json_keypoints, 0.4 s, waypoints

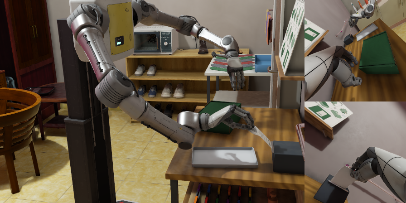R 739 -185 153, 87 13 -48, 47 8 88, 0, tips 17 44 134, 25 56 135, 6 57 136, -11 53 130. L 565 324 155, 9 -6 -99, -49 87 -9, 45, tips 14 -21 135, 25 -82 135, 6 -82 136, -11 -83 132. Base. Camera 982 -1507 673, -41 86 -30, 91 42 -5
{"right": {"points": [634.6, -200.4, 211.2, 733.9, -185.3, 144.7, 743.4, -183.7, 162.2], "thumb": [17.5, 44.0, 133.6], "index": [25.2, 55.6, 135.1], "middle": [6.4, 57.2, 135.6], "ring": [-11.1, 52.9, 130.3]}, "left": {"points": [554.6, 331.2, 274.1, 549.3, 352.7, 151.7, 581.1, 296.1, 157.7], "thumb": [13.6, -20.6, 134.5], "index": [25.3, -81.9, 135.4], "middle": [6.4, -81.9, 135.6], "ring": [-11.4, -82.5, 131.7]}, "base": [0.0, 0.0, 0.000]}

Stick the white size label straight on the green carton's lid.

{"right": {"points": [574.6, -126.2, 226.8, 676.8, -114.4, 164.2, 685.7, -113.3, 182.3], "thumb": [16.5, 53.0, 130.6], "index": [23.2, 49.5, 132.9], "middle": [6.1, 53.7, 133.8], "ring": [-11.1, 54.0, 130.3]}, "left": {"points": [553.6, 331.0, 274.2, 548.4, 352.7, 151.9, 580.3, 296.0, 157.9], "thumb": [14.0, -21.2, 134.6], "index": [25.3, -82.0, 135.3], "middle": [6.4, -81.6, 135.5], "ring": [-11.4, -82.6, 131.7]}, "base": [0.1, -0.2, 0.000]}
